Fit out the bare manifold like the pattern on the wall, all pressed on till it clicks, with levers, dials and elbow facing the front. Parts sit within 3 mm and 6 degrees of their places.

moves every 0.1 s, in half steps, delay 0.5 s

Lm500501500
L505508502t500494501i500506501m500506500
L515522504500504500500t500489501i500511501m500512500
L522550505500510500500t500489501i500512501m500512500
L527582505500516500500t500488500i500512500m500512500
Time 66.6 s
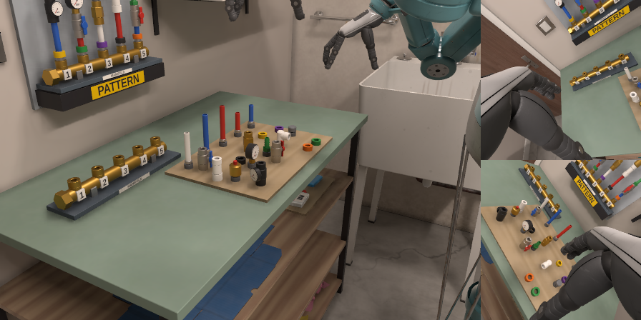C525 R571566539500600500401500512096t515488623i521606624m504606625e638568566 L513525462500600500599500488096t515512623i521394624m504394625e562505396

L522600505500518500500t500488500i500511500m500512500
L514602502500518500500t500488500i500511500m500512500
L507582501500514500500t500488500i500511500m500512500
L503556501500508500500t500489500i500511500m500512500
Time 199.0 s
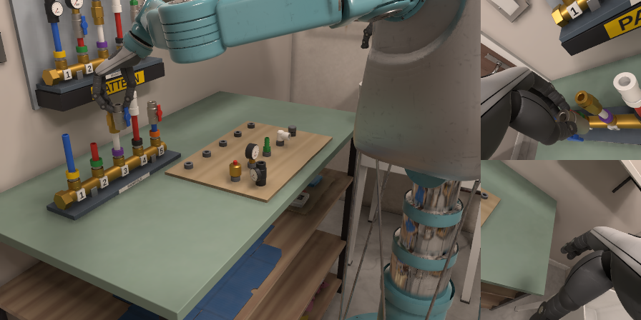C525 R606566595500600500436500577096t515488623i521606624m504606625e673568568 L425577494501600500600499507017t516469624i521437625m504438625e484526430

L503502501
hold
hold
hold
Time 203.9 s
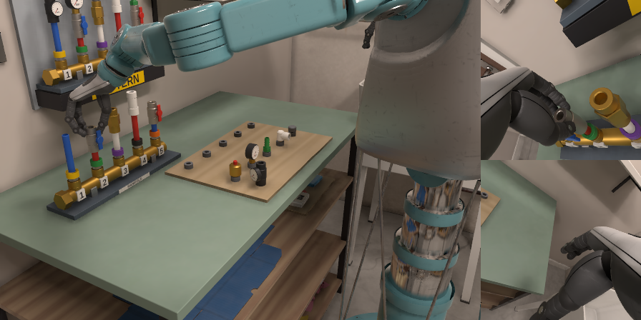C525 R606566595500600500436500577096t515488623i521606624m504606625e673568568 L417590489495600500600505501017t515468624i521436625m504436625e485530430

Lt501492498i500502499
Lt501497500i500501500m500501500
L497506499t500501500i500499500m500499500
Lt500501500i500498500
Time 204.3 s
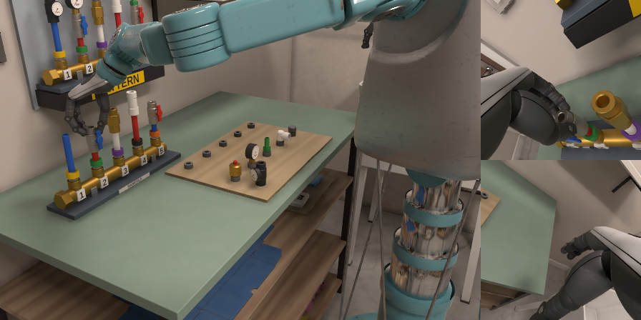C525 R606566595500600500436500577096t515488623i521606624m504606625e673568568 L416590490496600501600504501017t515470624i521438625m504437625e485530430

L499502498t500502500i500497500m500498500
L502490499500502500500t500502500i500497500m500497500
L506476499500504500500t500505500i500495500m500493500
L538466502500514500500t500506500i500495500
L581466504500528500500t501504500
L614490508499540498500t501501500
L630516508499550498500
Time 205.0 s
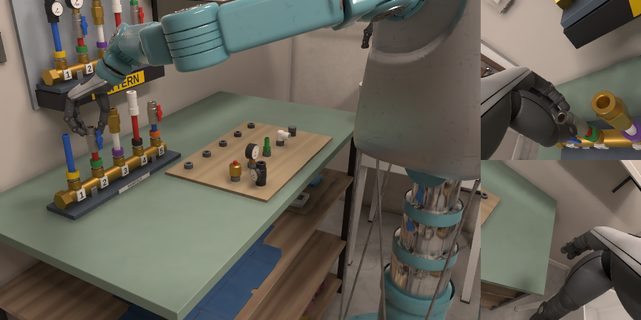C525 R606566595500600500436500577096t515488623i521606624m504606625e673568568 L416590489496600501600504501022t514472624i521435625m504436625e485529430

L635534510498558496500
L637540509498562496500
L637544509498566496500
L636546507498568496500
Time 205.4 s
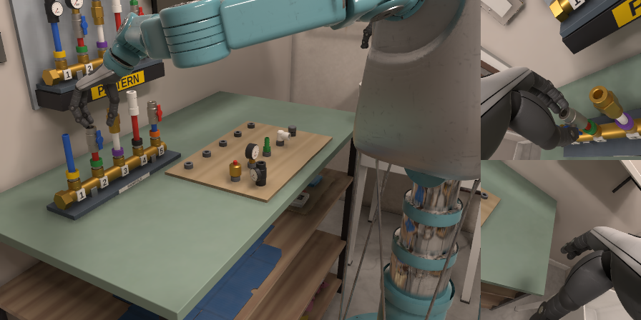C525 R606566595500600500436500577096t515488623i521606624m504606625e673568568 L427584490496600501599505487033t515477624i521430625m504428625e487525419

L634546508498568496500
L634546508498566496500
L635546510498562496500
L634546508499556498500
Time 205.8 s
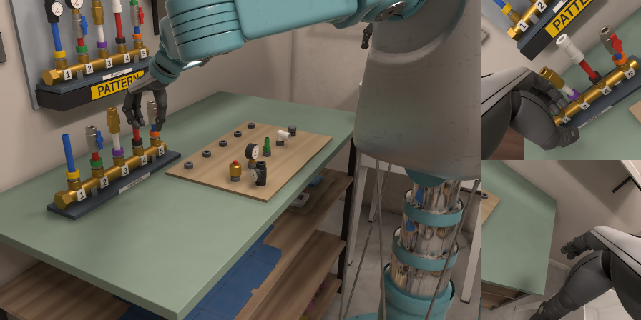C525 R606566595500600500436500577096t515488623i521606624m504606625e673568568 L456590492497600501585503447033t515477624i521430625m504429625e491521408

L621542507499546498500
L605536506499536498500e495532522
L578526505499522498500
L548514504500512500500
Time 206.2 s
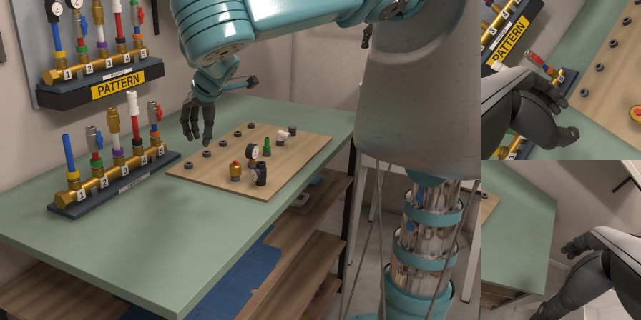C525 R606566595500600500436500577096t515488623i521606624m504606625e673568568 L484600494499600501550501414033t515477624i521430625m504429625e493522406

L522508501
hold
L500500500499500498500
L500500500
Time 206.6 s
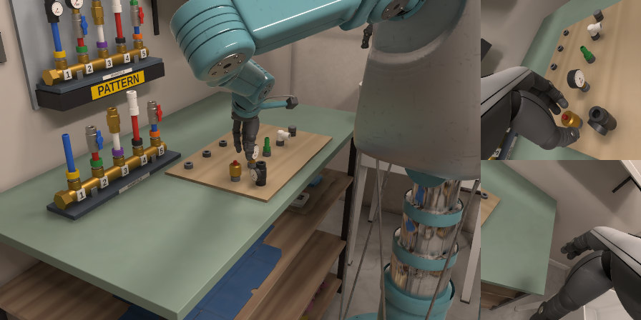C525 R606566595500600500436500577096t515488623i521606624m504606625e673568568 L508608495500600500521500402033t515477624i521430625m504429625e492528410

hold
L500502500
L500512500
L500526500
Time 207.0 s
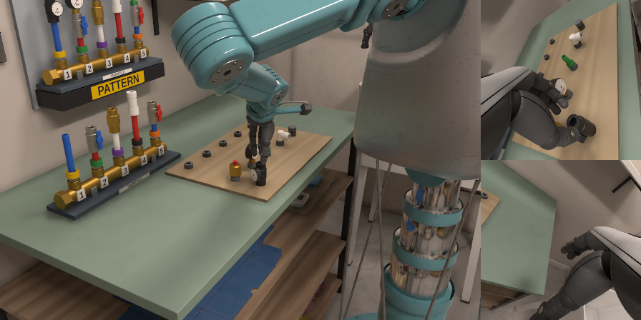C525 R606566595500600500436500577096t515488623i521606624m504606625e673568568 L513609495500600500518500402033t515477624i521430625m504429625e492530410

L500528500
L501522502t500498500i500501500m500502500
L500514500t500495500i500503500m500505500
Lm500505500
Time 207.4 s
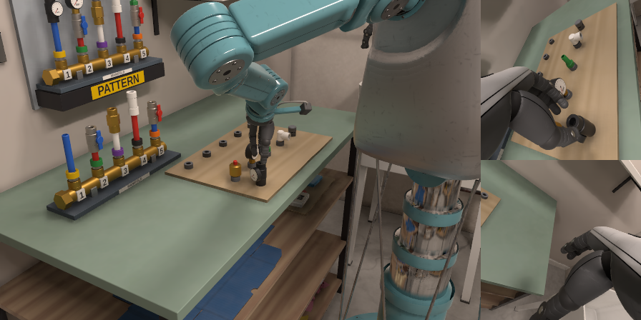C525 R606566595500600500436500577096t515488623i521606624m504606625e673568568 L513610496500600500518500402033t515477624i521430625m504429625e492530411

Lt500496500i500504500m500505500
Lt500497500i500503500m500505500
Lt500497500i500504500m500505500
Lt500497500i500504500m500505500
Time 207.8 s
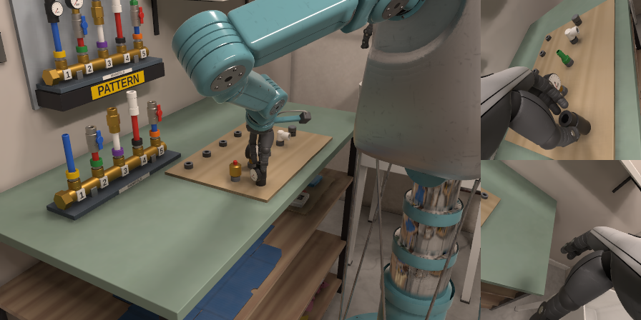C525 R606566595500600500436500577096t515488623i521606624m504606625e673568568 L513615496500600500518500402029t515475624i521431625m504431625e492533412

Lt500501500m500500499
Lt500498499i500499500m501501499
Lt500492498i500502499m501503499
Lt501486497i500506498m500505499
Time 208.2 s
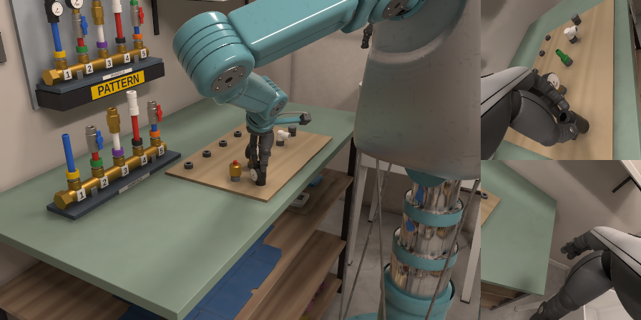C525 R606566595500600500436500577096t515488623i521606624m504606625e673568568 L513615496500600500518500402020t515471624i521435625m504437626e492533412

Lt501486496i500508498m500506498
L500498500m500507498
L498484501500498500500t500490497i499507498
L493466499501494502500t500492498i499505498
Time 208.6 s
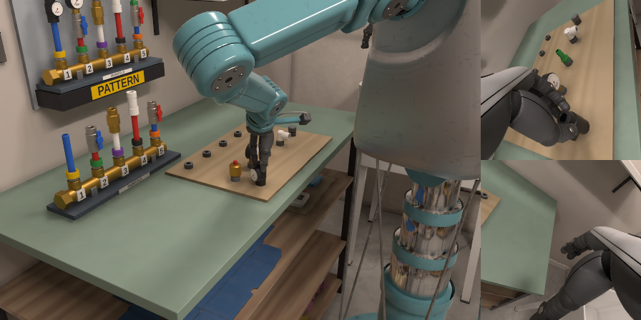C525 R606566595500600500436500577096t515488623i521606624m504606625e673568568 L513615496500600500518500402019t515471624i521436625m504438625e492533412

L466442494500480500500m501506497
L434424487500464500500i500505499
L402424480500450500500t500490498
L382436476500440500500t501489497i500506499
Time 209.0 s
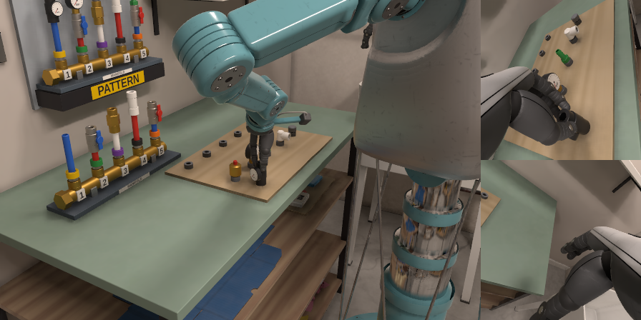C525 R606566595500600500436500577096t515488623i521606624m504606625e673568568 L513614496500600500519500402017t516469624i521437625m504438626e492532412

L373446474500430500500t501487496i499507498
L368450474500424500500t501486496m500507497
L368452474500420500500
L368452474498416501500t501487496
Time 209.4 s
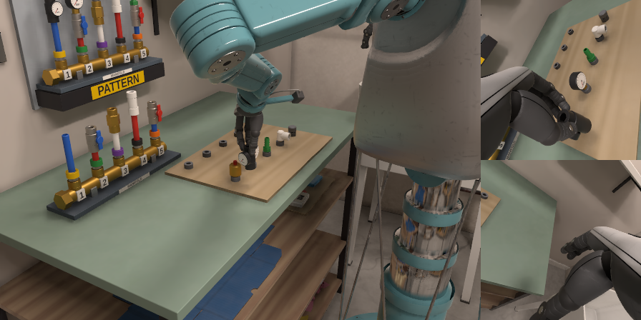C525 R606566595500600500436500577096t515488623i521606624m504606625e673568568 L500600493500600500541500409017t516470624i521437625m504438626e493522406

L370452473499416503500
L368452474499416503500
L368452474499418503500e473524555
L366452474498422501500e470524567
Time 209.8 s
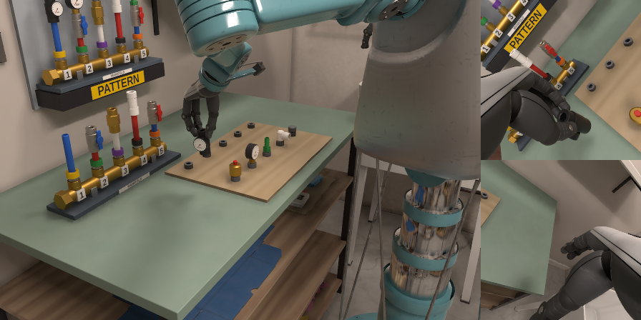C525 R606566595500600500436500577096t515488623i521606624m504606625e673568568 L473589487501600500583500444017t516469624i521437625m504438626e494516404

L366454474498428501500e469520579
L369456475499432503500e471518589
L379468477499444503500e474508594
L395484479498458501500e480504593
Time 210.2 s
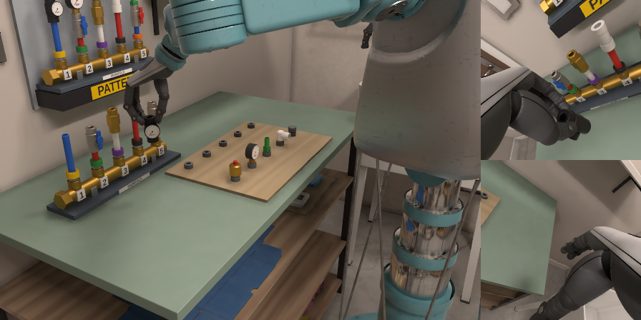C525 R606566595500600500436500577096t515488623i521606624m504606625e673568568 L445578481500600500600500502017t516469624i521437625m504438626e490520411

L427502486496474502500
L462516494497486504500
L484516499
Lt500490497i500506498
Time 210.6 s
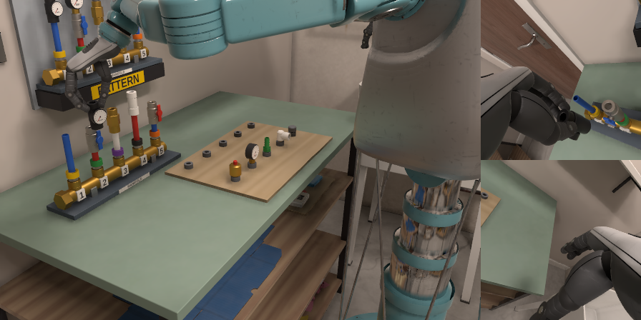C525 R606566595500600500436500577096t515488623i521606624m504606625e673568568 L418569476501600501587499549017t516469624i521437625m504438626e484523429

Lt500492498i500505499m500506498
hold
hold
L500504500493500499500m501505498
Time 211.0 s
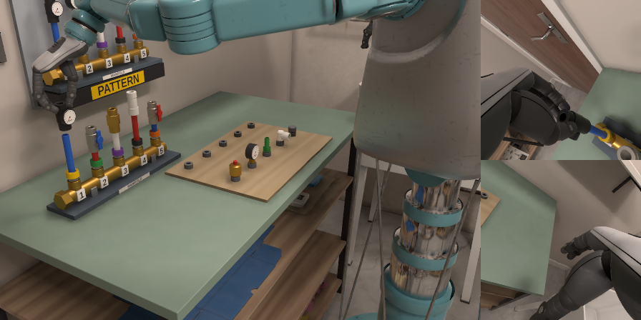C525 R606566595500600500436500577096t515488623i521606624m504606625e673568568 L407571474500600500580499560017t516469624i521437625m504438626e482524440

L501510502486500498500
L502512504
L501510502
L499510498
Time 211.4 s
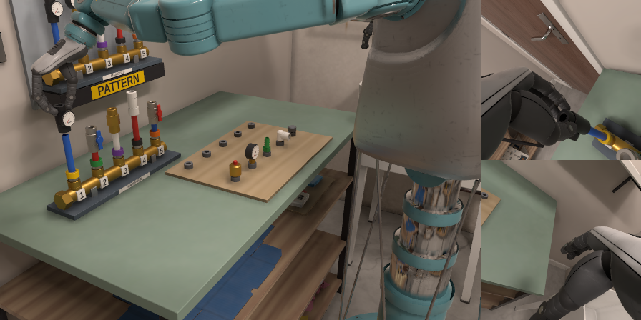C525 R606566595500600500436500577096t515488623i521606624m504606625e673568568 L407571474500600500580500560017t516470624i521437625m503439626e482524440

L500512500
L501512502
L501512502
L500510500
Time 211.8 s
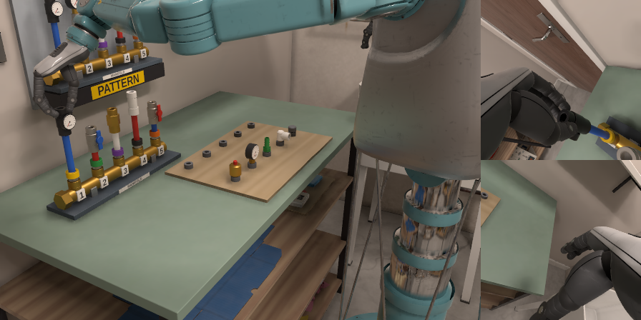C525 R606566595500600500436500577096t515488623i521606624m504606625e673568568 L407573474501600494580503560017t516470624i521438625m504439626e482525443

L500510500
L500512500
L500512500
L502514499t501490497
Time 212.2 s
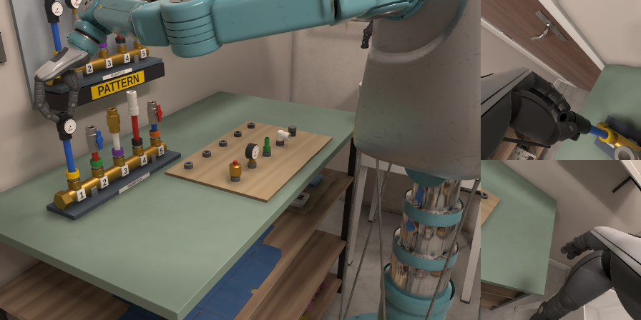C525 R606566595500600500436500577096t515488623i521606624m504606625e673568568 L407576474501600494580503560017t516470624i521438625m504439626e482526443

L502518499t501489497i499506498m500506497
L502522499t501487496
L504524498i499507497m500507497
L504528498i500507498
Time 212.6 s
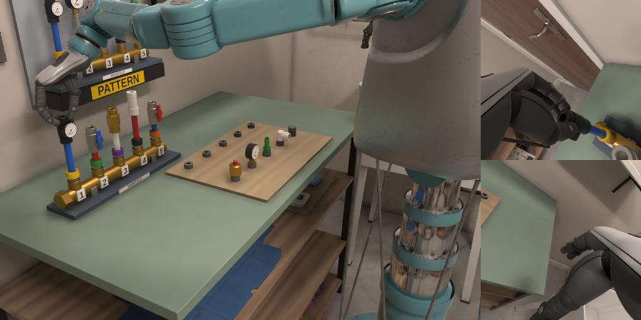C525 R606566595500600500436500577096t515488623i521606624m504606625e673568568 L407578474500600494580503560017t516470624i521438625m504439626e483527443

L504530498t501487497m501506498
L505534497
L505540496
L505544496
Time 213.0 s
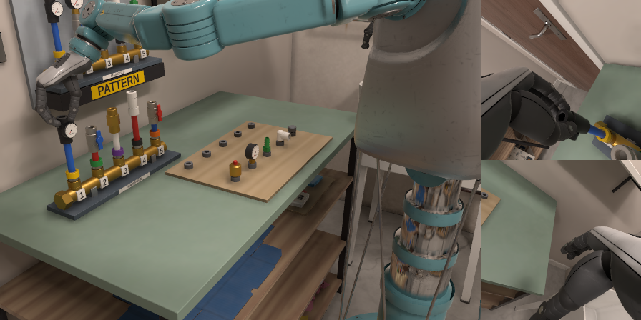C525 R606566595500600500436500577096t515488623i521606624m504606625e673568568 L408578474500600494580504560016t516469623i521437625m503438625e483528443

L505550496
L496504500498500496500
hold
hold
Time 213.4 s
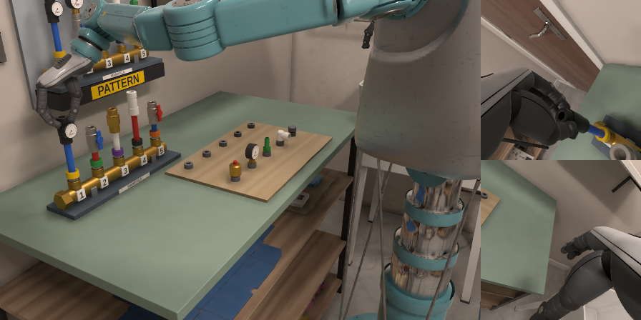C525 R606566595500600500436500577096t515488623i521606624m504606625e673568568 L408579474499600495580504560016t516468623i522437625m504437625e483528442

hold
hold
hold
L502506499499502498500t500493498i499504499m500503499
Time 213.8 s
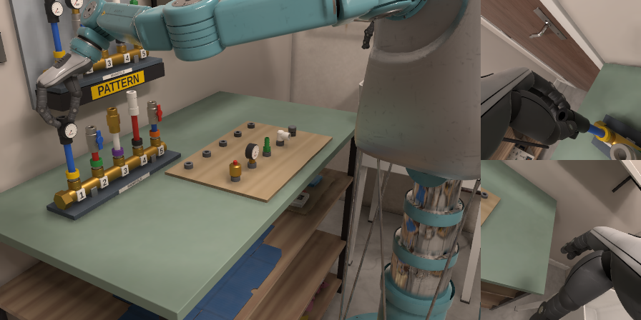C525 R605566595500600500436500577096t515488623i521606624m504606625e673568568 L407578474500600494580504560016t516469624i522438625m504438626e483528443

L502504499t500499500i500501500m500501500
L499502498499500498500t500501500i500499500m500499500
L499500498t500502500i500499500m500498500
L500488500t500502500i500498500m500497500
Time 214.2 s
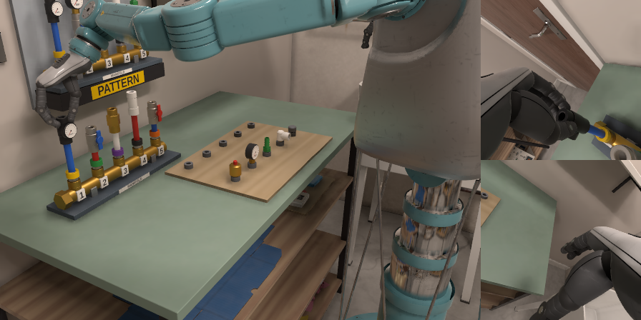C525 R606566595500600500436500577096t515488623i521606624m504606625e673568568 L407578474500600494580504560016t516469624i522437625m504438626e483528443

L505472502500504500500t500502500i500497500m500497500
L527450514500510500500t500506500i500493500m500493500
L553442528500516500500t500501500i500499500m500498500
L582466548502524499500t500499500i500502500m500500499
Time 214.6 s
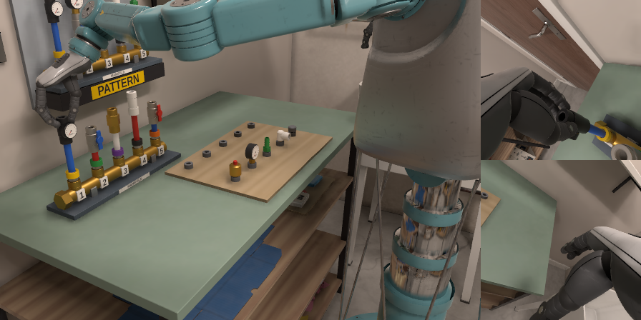C525 R606566595500600500436500577096t515488623i521606624m504606625e673568568 L408578474501600494580503560020t516471624i522436625m504437626e483528443

L603504560502530499500
L612532564501534497500e507508468
L612542564501538497500m500501500
L612548564503540496500t499500500
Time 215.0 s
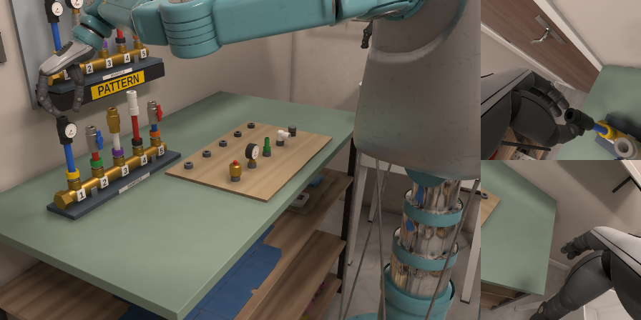C525 R606566595500600500436500577096t515488623i521606624m504606625e673568568 L413569477500600494584503554029t516475624i522431625m504431626e482525438

L612552564503542496500
L612552564503544496500
L611550563503546496500
L609550563503546496500e504526518
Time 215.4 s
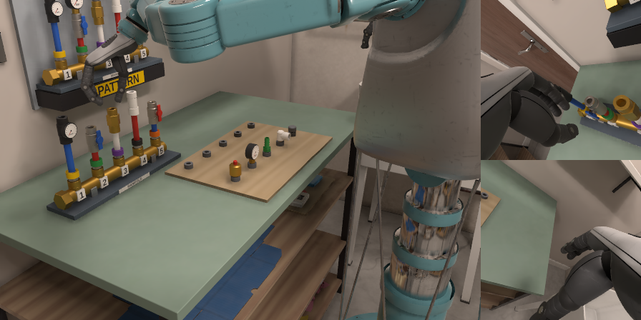C525 R606566595500600500436500577096t515488623i521606624m504606625e673568568 L435573490499600495595503532024t516473624i522434625m504433625e484527431

L609550563503546496500e505528529
L609550563501544497500e506534537
L609550562501542497500e509540542
L609548562503540496500e512542550
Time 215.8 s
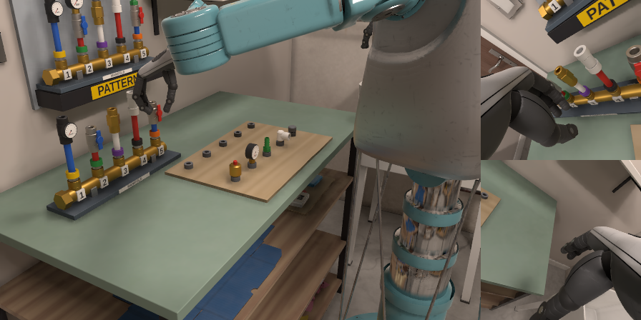C525 R606566595500600500436500577096t515488623i521606624m504606625e673568568 L459584503498600497600502501024t515473624i522434625m504434625e485532432

L609548562503538496500e517544554
R500500500 L609548563501536497500e523546562
L607548563501534497500e527546567
L594544555502526499500e529540562
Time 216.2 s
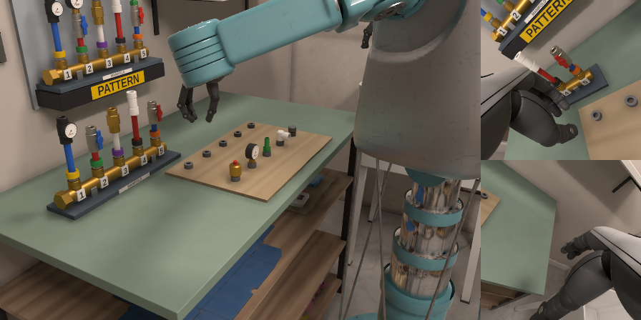C525 R606566595500600500436500577096t515488623i521606624m504606625e673568568 L482594517499600498595500468024t515473624i522434625m504434625e486539439

L579536547502520499500
L557524533502512499500
L535516519500506500500
L515508508
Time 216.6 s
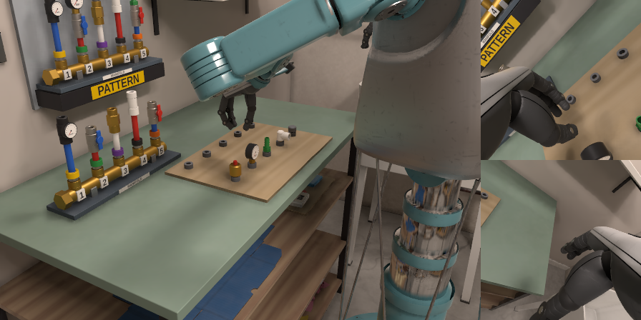C525 R606566595500600500436500577096t515488623i521606624m504606625e673568568 L505604530500600499583499444024t515473624i522434625m504434625e491549452

L504502503499502498500
L500500500
L500500500502500499500
L500500500
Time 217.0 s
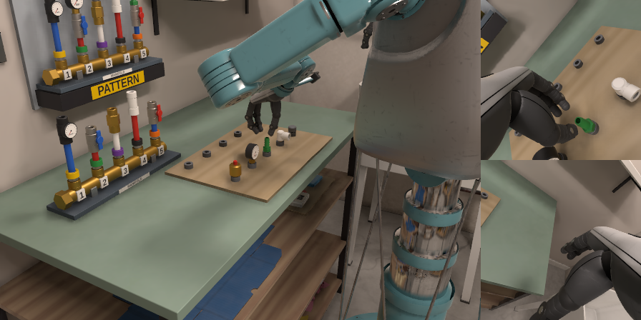C525 R606566595500600500436500577096t515488623i521606624m504606625e673568568 L518610538500600499577499436024t515473624i522434625m504434625e496555461

hold
L500502500
L498520501501500502500
L498538501
